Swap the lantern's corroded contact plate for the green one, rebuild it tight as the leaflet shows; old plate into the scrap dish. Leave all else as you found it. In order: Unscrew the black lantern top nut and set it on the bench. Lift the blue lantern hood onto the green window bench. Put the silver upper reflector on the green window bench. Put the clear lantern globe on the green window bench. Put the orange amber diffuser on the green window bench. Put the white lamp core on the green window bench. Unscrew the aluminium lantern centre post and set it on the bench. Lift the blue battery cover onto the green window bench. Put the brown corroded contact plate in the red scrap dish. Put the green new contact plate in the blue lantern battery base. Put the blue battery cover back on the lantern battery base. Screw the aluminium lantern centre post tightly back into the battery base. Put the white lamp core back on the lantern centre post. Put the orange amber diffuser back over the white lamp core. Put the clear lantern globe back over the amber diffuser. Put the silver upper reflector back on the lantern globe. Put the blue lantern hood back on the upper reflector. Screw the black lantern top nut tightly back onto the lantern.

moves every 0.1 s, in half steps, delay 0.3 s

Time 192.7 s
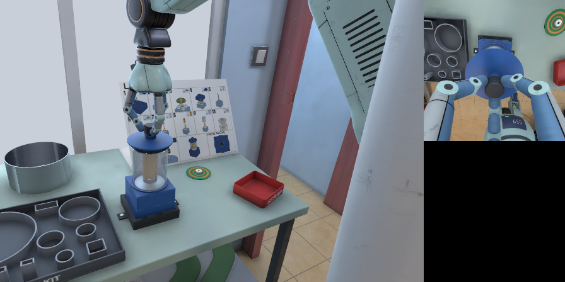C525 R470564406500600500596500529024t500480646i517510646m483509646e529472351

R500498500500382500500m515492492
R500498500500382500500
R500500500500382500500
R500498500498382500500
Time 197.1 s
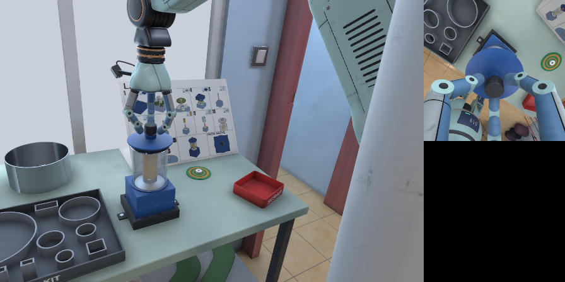C525 R470564406500600500589500545036t500474646i522513647m478513647e529472351

R500500500500604500500t500504500i496498500m504498500
R500500500500516500500t500504500i495498500m504497500
R500500500500430500500t500504500i495498500m504497500
R500500500500388500500t500501500i499499500m501500500
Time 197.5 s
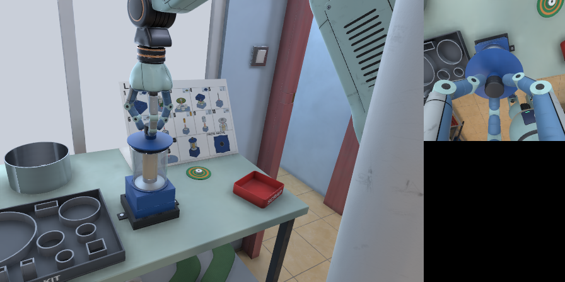C525 R470564406500600500593500462028t500478646i519511647m481511647e529472351

R500500500500382500500t500505498i494496497m507497497
R500500500500380500500t500510496i488492493m513493493
R500500500500382500500t500513493i484490490m517491490
R500500500500380500500t500512494i484491491
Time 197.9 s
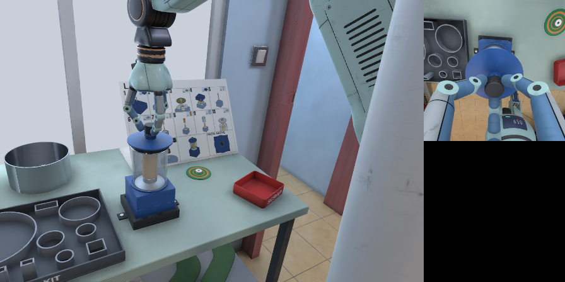C525 R470564406500600500596500529026t500479647i518510647m482510647e529472351

R500500500500380500500
R502498500498384500500m516491492
R502498500498380500500
R500498500500380500500
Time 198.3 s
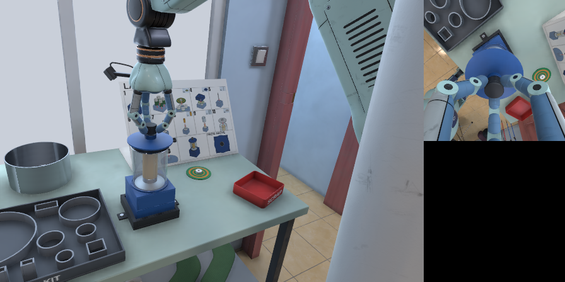C525 R470564406500600500526500596023t500480646i517509646m483510646e529472350

R500498500500382502500
R500498500500382500500
R500498500500382500500
R500500500498382500500
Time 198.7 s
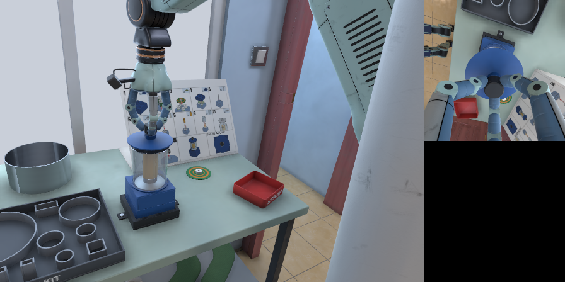C525 R470564406500600500449500586023t500480646i517509646m483510646e529472350

R500500500498384500500
R500500500500382500500
R500500500500380500500
R500500500500380500500i484493492
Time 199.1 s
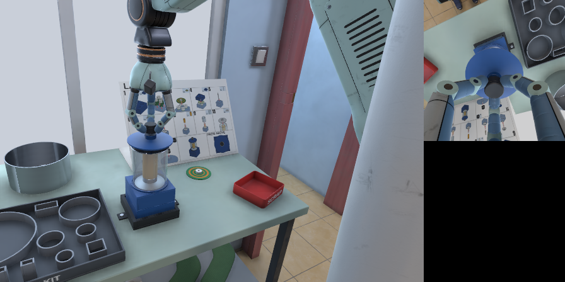C525 R470564406500600500400500504023t500480646i517509646m483510646e529472351

R500500500500390500500
R500496500500430500500
R500494500500474500500
R500492500t500509496i487494494m513492493
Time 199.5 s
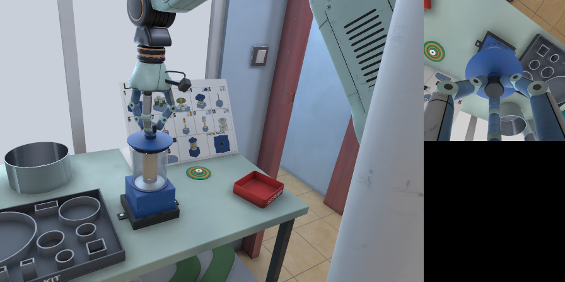C525 R470564406500600500430500429023t500480646i517509646m483510646e529472350

R500490500
hold
hold
hold
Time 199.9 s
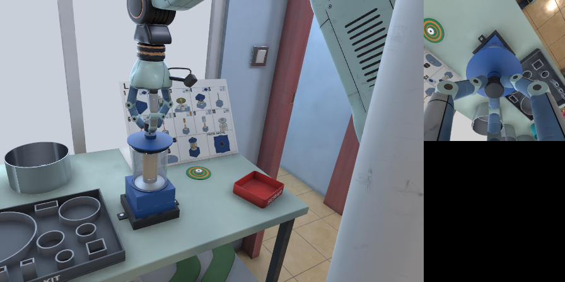C525 R470562406500600500433500425023t500480646i517509646m483510646e530472350

R500486500
R503474492
R514472464
R525480437500498500500
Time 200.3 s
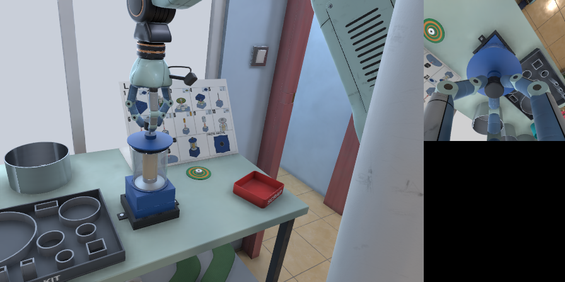C525 R470561406500600500433500426023t500480646i517509646m483510646e530472350

R533506418
R532538416500498500500t500511496i485494493m515491492
R528564426t500512495i484493492m516491491
R525582439498498500500
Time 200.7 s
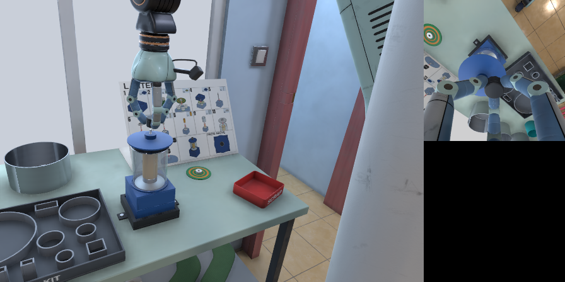C525 R474558394500600500434500425023t500480646i517509646m483510646e536465341

R519592455
R512600468500498500500
R506600483500498500500
R503594492
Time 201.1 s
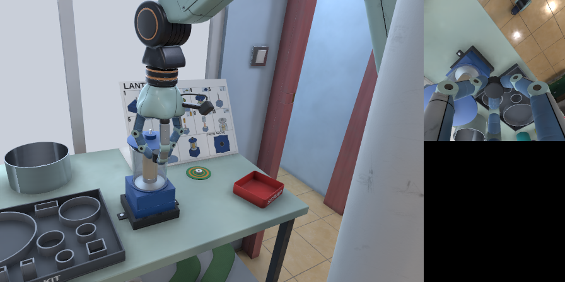C525 R480578379500600500435500424023t500480646i516510646m483510646e538464338

R504588496
R502582500500500500500
R502580500
R500580500
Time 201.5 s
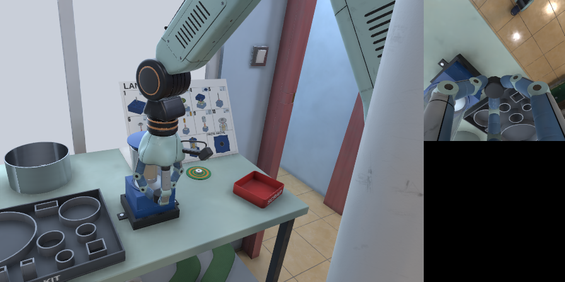C525 R481596378500600500436500424023t500480646i516510646m483510646e529470344

R500574500
R500568500
R500548500
R500528500t500509496i488494494m512493493
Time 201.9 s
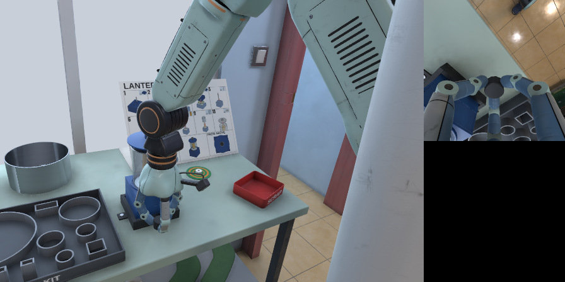C525 R481613378500600500436500423023t500480646i516510646m483510646e520478351

R500512500t500503499i496498498m504497498
R500504500t500499500i501501500m499500500
Rt500497500i503502500m498501500
Rt500495500i504502500m496502500
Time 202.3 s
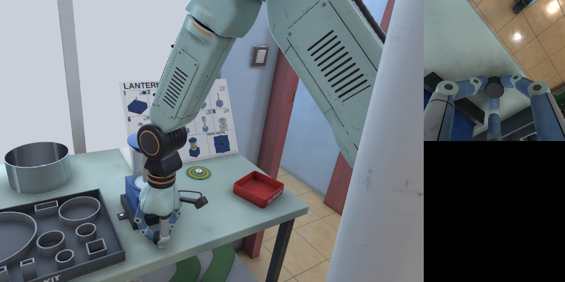C525 R481621378500600500436500424024t500480646i517510646m482510646e516483354

Rt500492500i508504500m493504500
Rt500494500i506503500m494504500
Rm497503500
Rm499501500
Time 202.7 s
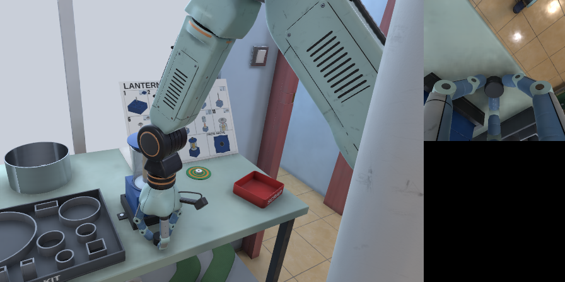C525 R481621378500600500436500424034t500475646i521512646m478512646e516483354

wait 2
R500484500
R500466500
R500444498
R500428500
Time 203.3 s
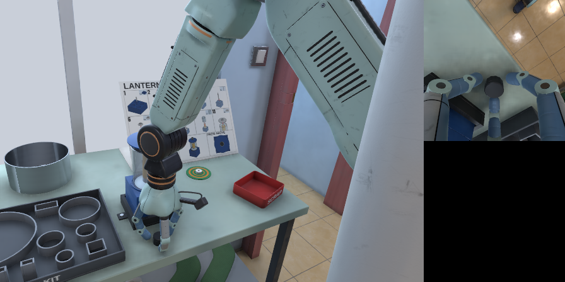C525 R481621378500600500436500424042t500471646i525514646m475514646e516482354

R500420500
R500416500
R500418500
R498418502
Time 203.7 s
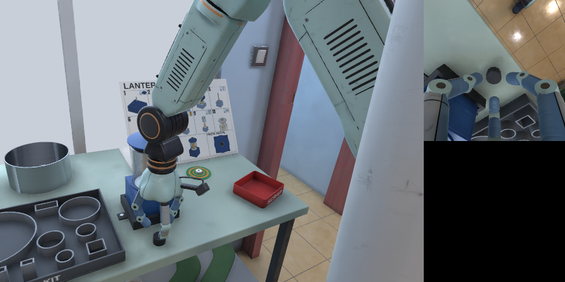C525 R481605378500600500436500424042t500471646i525514646m475514646e524473348

R497412506500504500500t500503499i495497498m505497498
R495406513500510500500t500499500i500501500m501500500
R491408525498516498500t500504499i494497498m506497498
R484412538498518498500t500509497i490494496m510494496
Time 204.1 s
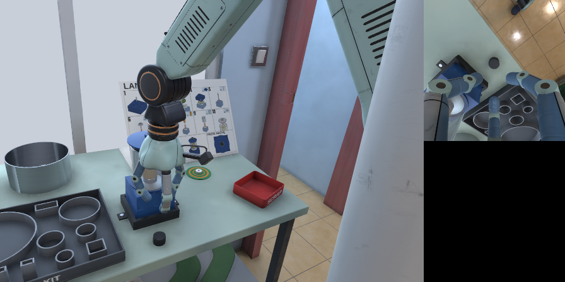C525 R481589378500600500435500424042t500471646i525514646m475514646e534466341

R478418553500520500500t500512496i485491494m515491494
R477430561500520500500t500497501i505503502m495503502
R472442572500522498500t500492503
R469458576500522498500
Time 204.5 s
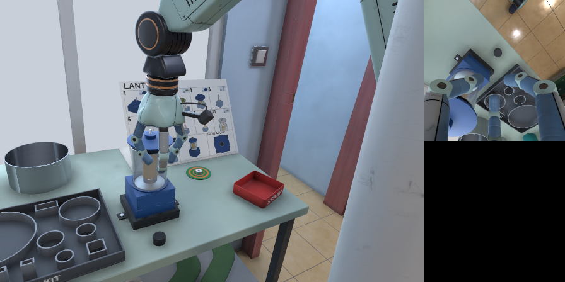C525 R478568384500600500427500432025t500478644i517510643m483510643e538464339

R470486574500520500500i505503502
R477518559500516500500
R486542536
R495556513502502502500
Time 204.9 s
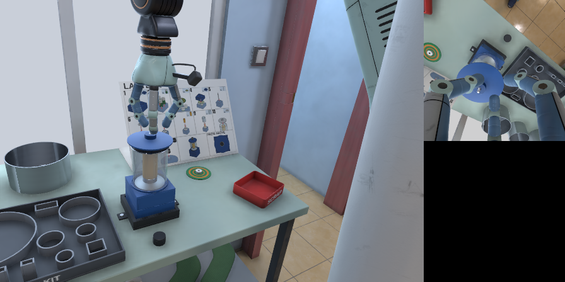C525 R472557400500600500417500445038t500473646i523514646m477514646e533469346

R500546502
R500526500
R500512500
hold
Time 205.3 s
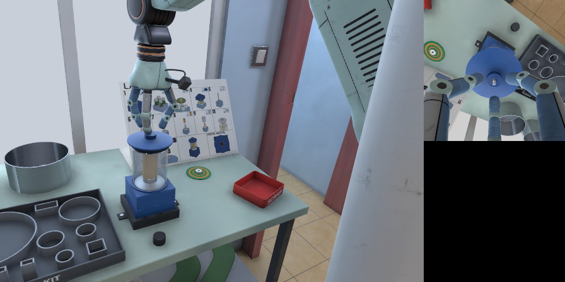C525 R470567406500600500414500450040t500472646i524514647m476514646e529473351

hold
hold
R500502500
R500504500
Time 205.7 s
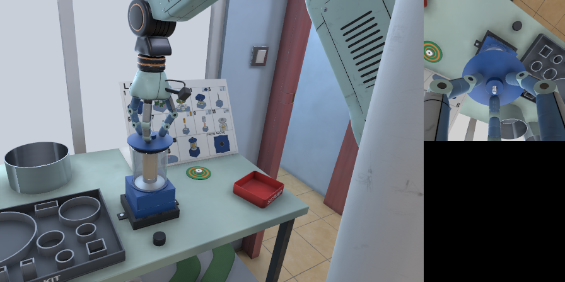C525 R470568406500600500414500450040t500472646i524514647m476514646e528473351

R500506500
R500506500
R500500500
hold
hold
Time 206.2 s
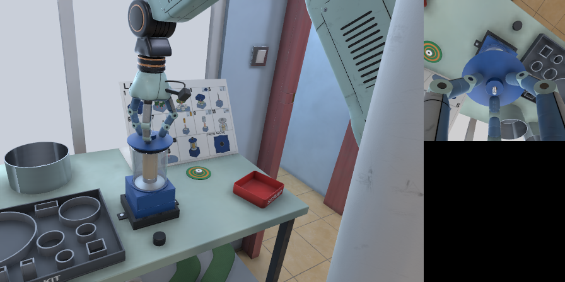C525 R470569406500600500414500450040t500472646i524514646m476514646e528473351

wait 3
R500498500t500504500i496497500m504498500
hold
R500498500500502500500t500504500i495497500m504498500
Rt500504500i495498500m504498500
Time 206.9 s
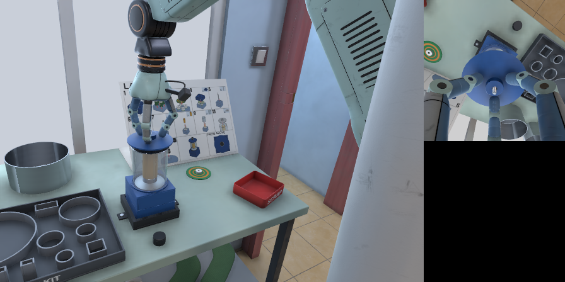C525 R470569406500600500414500450040t500472646i524514647m476514646e528473351

Rt500504500i495498500m504498500
Rt500504500i495497500m504497500
Rt500504500i495497500m504497500
Rt500499500i500499499m501499500
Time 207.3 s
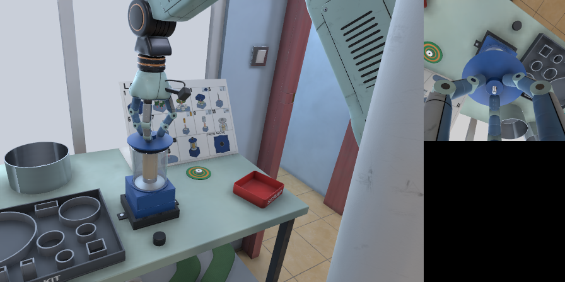C525 R470568406500600500413500450027t500478646i518511647m481511646e528473351

R500498500t500504499i494496497m505497498
R500488500500500498500t500508497i489494494m510494495
R498474500t500510496i487493494m512494494
R498456500t500507496i490495495m509495495
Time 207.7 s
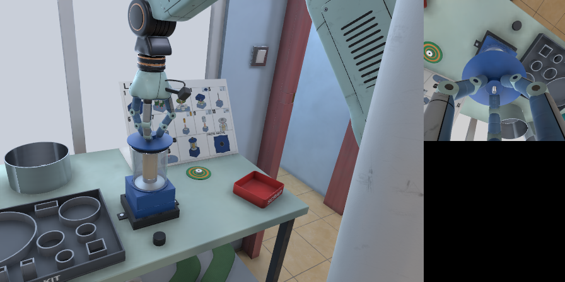C525 R470568406500600500413500450024t500479647i517509647m483510647e529473351

R502440502t500507497
R509426509t500507497i490494495m509495495
R521424522i491495496m509495496
R543448543
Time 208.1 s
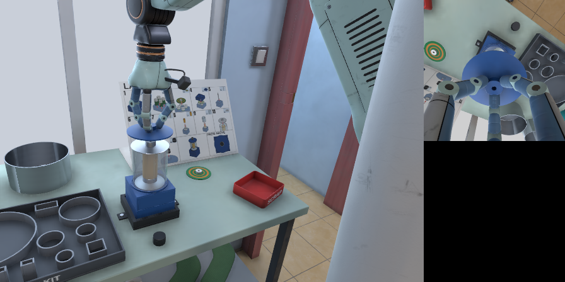C525 R470559406500600500413500450022t500480646i516509646m483510646e530471350

R562482561t500508497i489494495m510494496
R568512568t500507497i490495495m509495496
R570534566
R568548565
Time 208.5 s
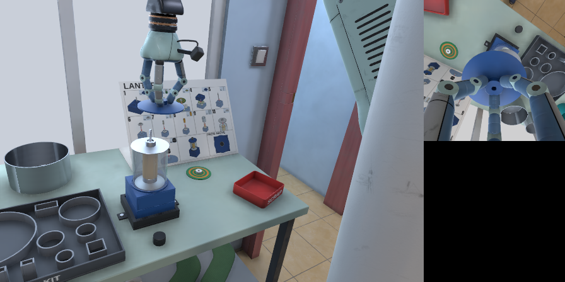C525 R479548415500600500413500450022t500480646i516509647m483510646e535470351

R566554563t500508497i489494495m510494495
R564560561t500509496i488493494m512494494
R561564557t500510495i487493493m513493493
R559568556
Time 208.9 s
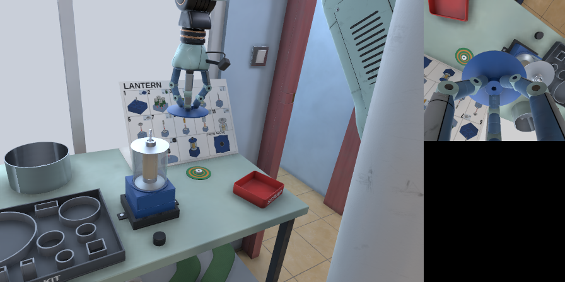C525 R494557429500600499413500450022t500480646i516509646m483510646e538473359

R557568556t500510496
R557572556
R557574554
R554574550
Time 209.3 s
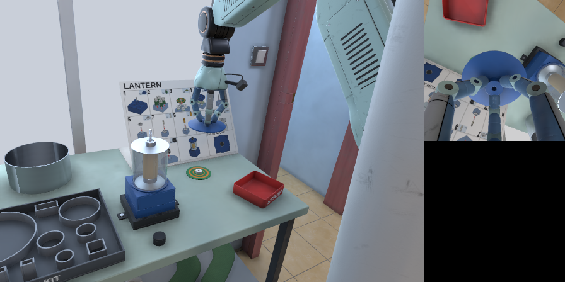C525 R508574444500600499413500450022t500481646i516509646m484510646e540479369

R552578548
R550582548
R548584545
R545588541
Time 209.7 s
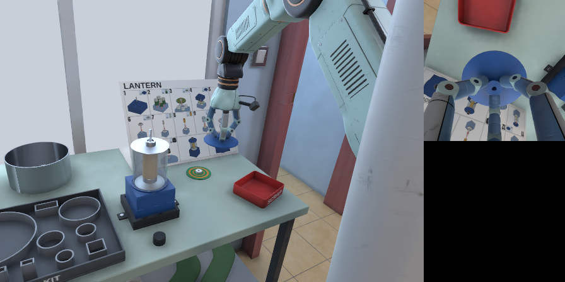C525 R519589453500600499413500450022t500481646i516509646m484510646e543489380

R539588538
R527580525
R514568514
R507546505
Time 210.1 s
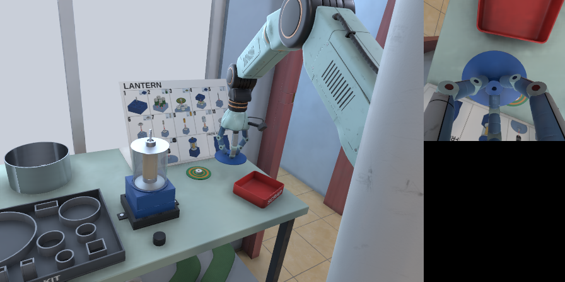C525 R529608463501600499413500450022t500481646i516509646m484510646e546502390

R502528500t500507497i490495495m510494495
R500512500t500502499i496498499m503498499
R500504500t500499500i501501500m499501500
Rt500497500i503502500m497502500
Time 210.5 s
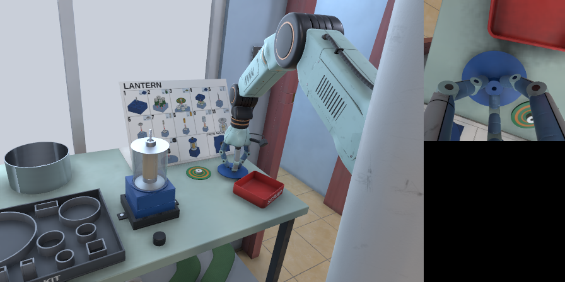C525 R531619465501600500413500450022t500481646i516509646m484510646e546509394

Rt500495500i504502500m496503500
Rt500492500i508505500m493504500
Rt500495500i506504500m495503500
hold
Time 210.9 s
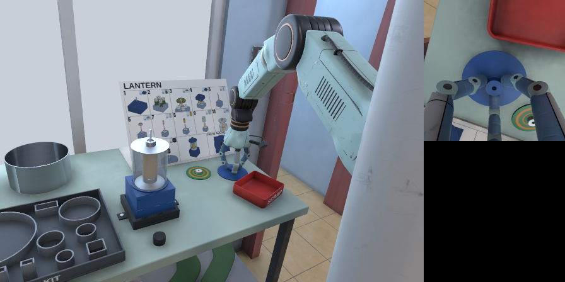C525 R531620465501600500413501450030t500476646i519511647m480512646e546510394

Ri501501500m499500500
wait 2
R500482500
R498460498
R491436493
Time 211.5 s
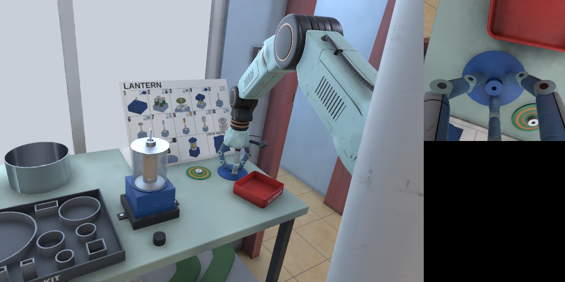C525 R531620465501600500413501450040t500472646i524514647m476514646e546510394

R482416484
R468408470500498500500
R457416459
R450420453
